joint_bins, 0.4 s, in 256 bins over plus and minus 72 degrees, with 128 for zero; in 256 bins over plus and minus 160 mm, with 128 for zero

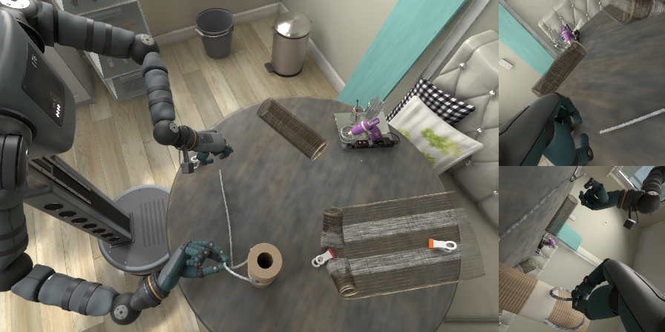R joints -32 23 35 99 -41 49 -9, 380 -389 926, 95 -30 2, 30 95 14, 0, tips 15 36 126, 24 48 125, 7 51 126, -10 43 56, -22 41 51. L joints 61 4 -97 90 24 -89 102, 421 -70 815, 0 0 -100, -99 -14 0, 9, tips 17 -30 106, 18 -64 108, 6 -44 74, -10 -41 66, -21 -39 59. Torso joints 748. Camera 413 -503 1595, 12 44 -89, 97 -26 0

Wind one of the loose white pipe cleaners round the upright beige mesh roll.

132 131 126 124 128 127 129 0 128 128 128 128 128 128 128 128 128 128 128 128 128 128 128 128 128 128 128 128 128 128 24 128 128 128 128 128 128 128 128 128 128 128 128 128 128 128 128
